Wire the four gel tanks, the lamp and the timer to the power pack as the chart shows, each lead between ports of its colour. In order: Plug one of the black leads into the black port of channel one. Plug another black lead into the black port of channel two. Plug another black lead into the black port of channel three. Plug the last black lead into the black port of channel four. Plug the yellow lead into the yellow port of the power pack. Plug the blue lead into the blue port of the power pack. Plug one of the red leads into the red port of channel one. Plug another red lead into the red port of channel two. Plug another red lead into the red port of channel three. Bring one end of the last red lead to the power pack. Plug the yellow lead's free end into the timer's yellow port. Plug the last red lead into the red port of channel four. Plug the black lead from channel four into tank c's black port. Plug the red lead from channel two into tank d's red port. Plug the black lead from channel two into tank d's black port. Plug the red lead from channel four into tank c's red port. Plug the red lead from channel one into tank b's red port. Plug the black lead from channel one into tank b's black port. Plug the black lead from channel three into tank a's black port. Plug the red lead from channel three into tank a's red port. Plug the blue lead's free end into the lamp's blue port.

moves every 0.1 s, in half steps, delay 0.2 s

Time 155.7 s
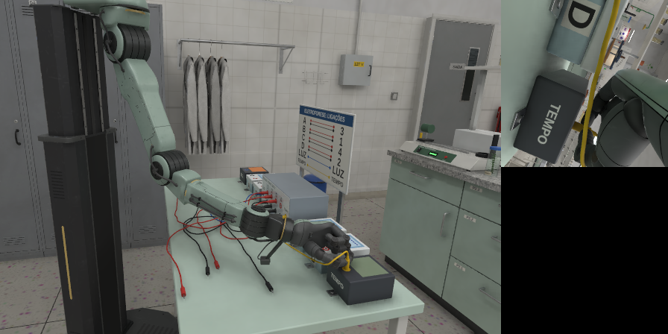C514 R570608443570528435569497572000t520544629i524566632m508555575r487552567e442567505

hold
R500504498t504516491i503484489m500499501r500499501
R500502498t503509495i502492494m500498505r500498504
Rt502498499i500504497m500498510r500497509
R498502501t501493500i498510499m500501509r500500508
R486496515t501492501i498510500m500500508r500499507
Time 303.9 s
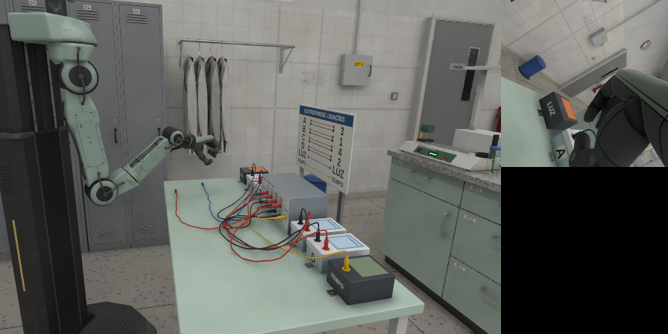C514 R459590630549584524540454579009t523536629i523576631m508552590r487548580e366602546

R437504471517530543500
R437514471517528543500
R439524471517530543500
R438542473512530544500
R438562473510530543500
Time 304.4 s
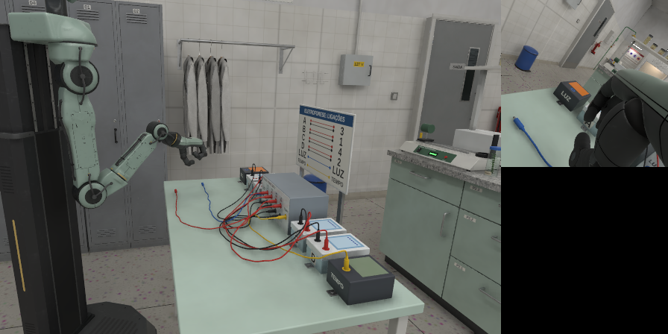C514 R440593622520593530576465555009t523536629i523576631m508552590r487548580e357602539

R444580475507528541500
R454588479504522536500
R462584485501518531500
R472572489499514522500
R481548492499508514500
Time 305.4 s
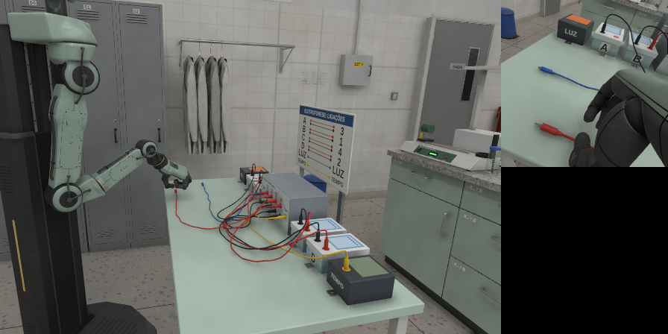C514 R422621615490593535596500528009t523536629i523576631m508552590r487548580e344600525

R491518529
R487524538
R485526540
R486526532
R491524522
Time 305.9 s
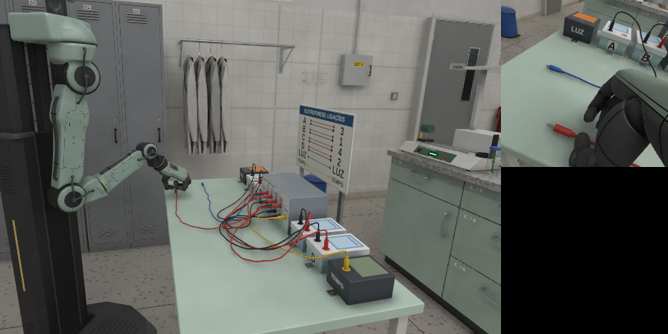C514 R419626623490593534596500528009t523536629i523576631m508552590r487548580e348601526

R495520513
R496516507
R498510501
R500504500
Rt499500500
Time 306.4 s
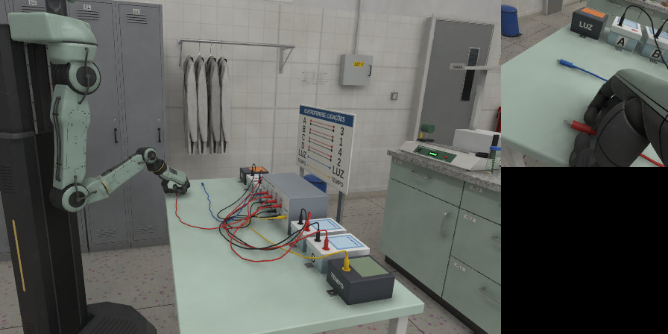C514 R418630627490593534596500528009t523536629i523576631m508552590r487548580e349601526

hold
Rt499501500i500498500
Rt500504500i501495500
hold
Ri501495500
Ri500495500
Rt499501500i500495500
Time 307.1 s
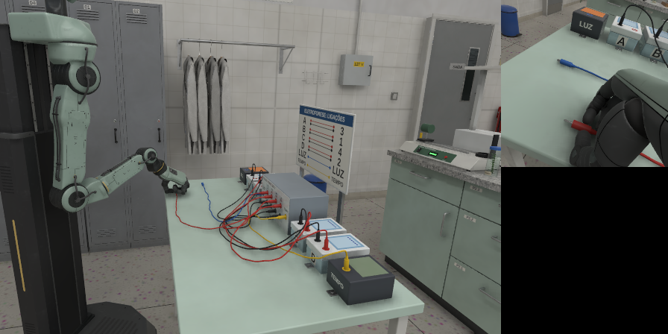C514 R418631627490593534596500528003t523540628i524571631m508552590r487548580e349601526

Rt499503500i500495500
Rt499499500i500499500
Rt500501499i500498498m500500499r500500499
Rt500502499m500499496r500500496
hold
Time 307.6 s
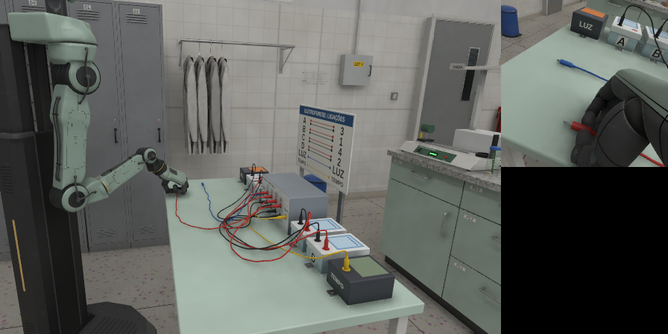C514 R418631627490593534596500528000t523540628i525567631m508552589r487548580e349601526

Rt500504499i500497499m500500496r500500496
Rm500500496r500500497
Rm500500496r500500497
Rm500500496r500501497
R500498500t501505499i501495498r500501497
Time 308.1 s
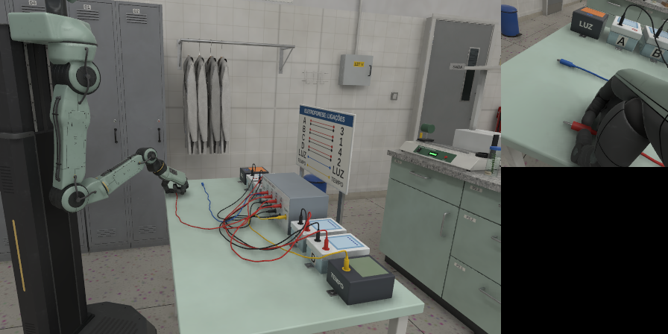C514 R418631627490593534596500528000t523541628i525567630m508552583r487548574e349601526

R500484500t501509497i502491496m500501498r500501498
R502464500500498500500i502492496m500501498r500501498
R506444501501496496500t501507497i501493497m500501497r500501498
R513428505500494492500m500501497r500501498
R523416505501488486500r500501498
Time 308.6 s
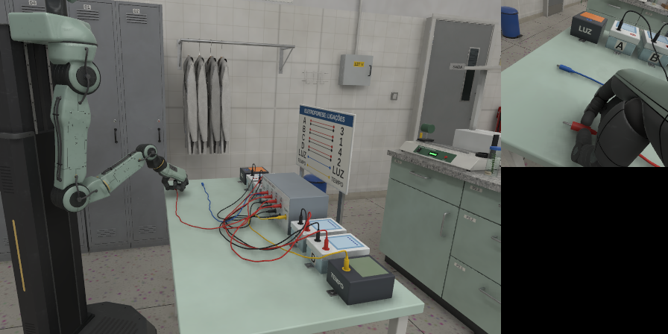C514 R418625627490593534596500529000t523542628i526566630m508553579r487550570e349601527

R534412506501482480500t501509496i502492495
R543412508498478473500t501508497i502492496m500501499
R551418510497474469500
R557434509494472466500t501510495i501491495
R559450510490472463500t501511494i501490494
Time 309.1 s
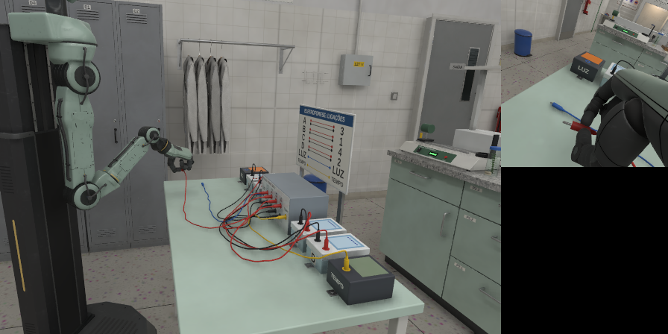C514 R429599629505594533586479546000t523542629i526566631m508554576r487551568e357602538

R561466510490470463500t502513493i502488493
R561478510488470462500t502514493i502487492
R562486508488470462500t502516492i500485491
R562494508488472462500i497486491
R562498508486472462500
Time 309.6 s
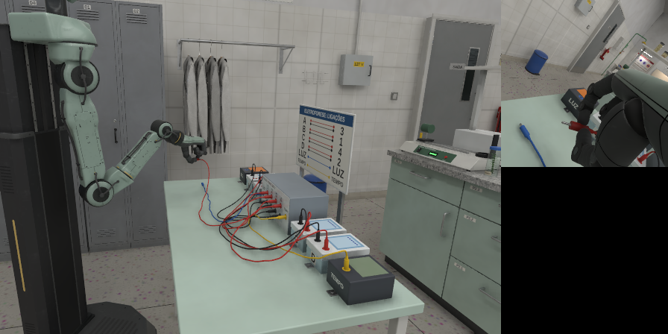C514 R447590631529591528557460571000t522542629i528565631m508554576r487551568e365602546

R559502510486472462500
R561504510486474462500
R562506508486474462500
R562506508486474462500
R562508508487474460500
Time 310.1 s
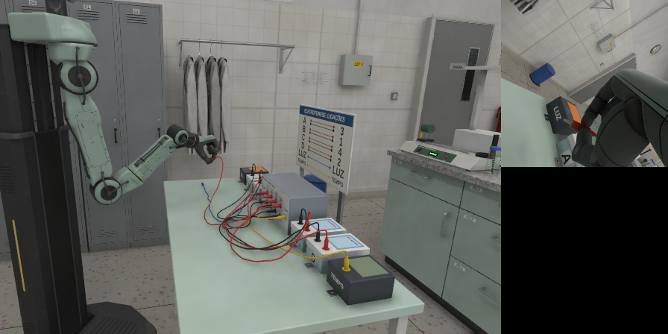C514 R466590634554580527520456588000t522543628i525566631m508554576r487551568e372601549

R563508511487474460500
R564510509487476460500
R566512509487478460500
R569512512485478458500
R573510513485478458500
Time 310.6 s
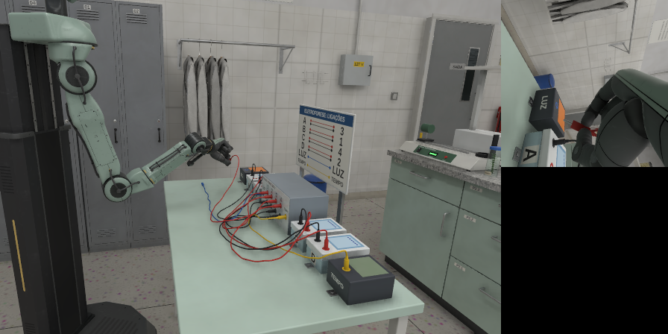C514 R485592637573559533483468593000t522543628i525566631m508554576r487551568e382599552

R575512513487480460500
R579512512486482462500
R577514514487484466500
R559520512491490475500
R536530506493494486500
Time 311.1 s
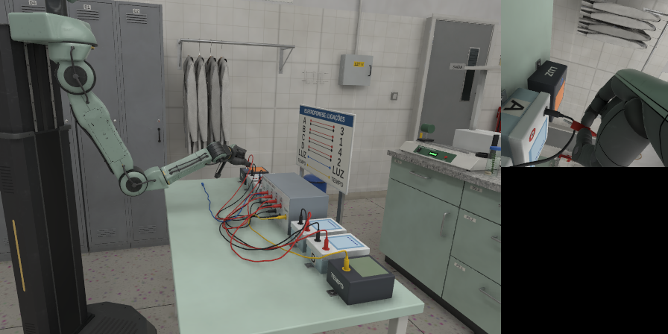C514 R507595641584535542458491590000t522543628i525566631m508554576r487551568e397593557

R516522504
R504506501
Rt504514493i503487492r500501499
Rt503510495i502491494m500500499
Rt503507497i501494496
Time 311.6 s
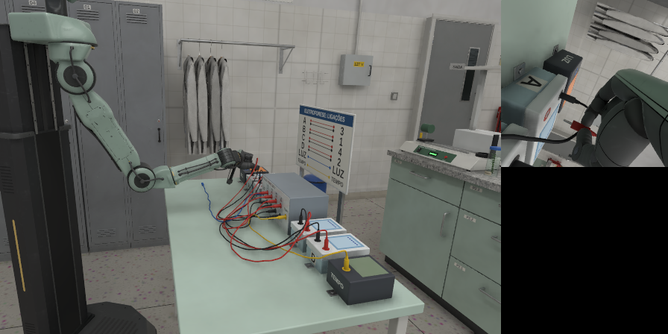C514 R512599642585530543455497589000t522543628i525566631m508554576r487552567e401591558

hold
hold
hold
R501512496501500496500
R502524492501500494500
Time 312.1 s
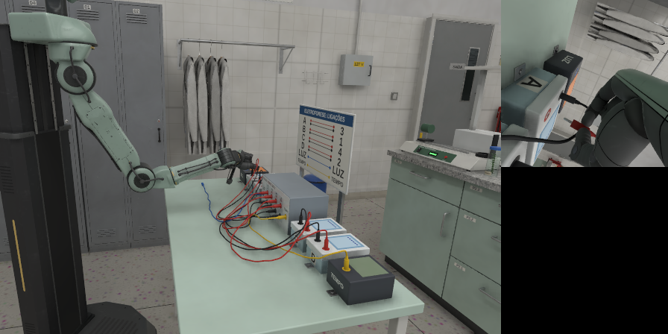C514 R512599642585531543455497589000t524542629i525566631m508554575r487552567e401591558

R501526494
R500516498t500507497i502492496m500500501
R500512500
R500510500
R500508500
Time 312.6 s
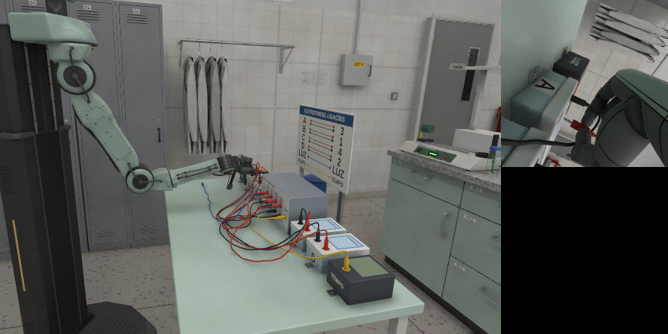C514 R512604641586528543455497589000t523542629i525566631m508554576r487552567e400592557

R498508501
R498510501t501509496i501490495
R498512501500500500500t501511495i501488494
Rt502512494i502487492
Rt502514493i503485491
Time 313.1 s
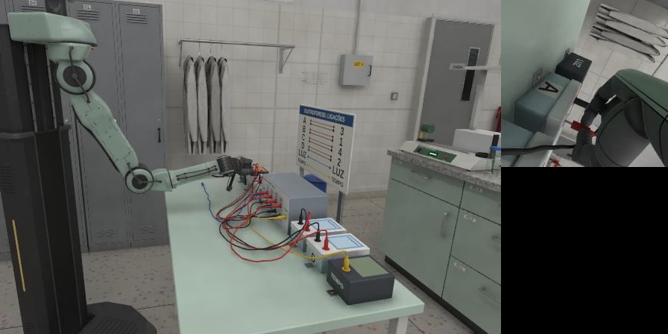C514 R512606642586528543455497590000t522543628i524566632m508554576r487552567e399592557

Rt503516492i504484490
Ri503483489
R500504500
hold
R500506500
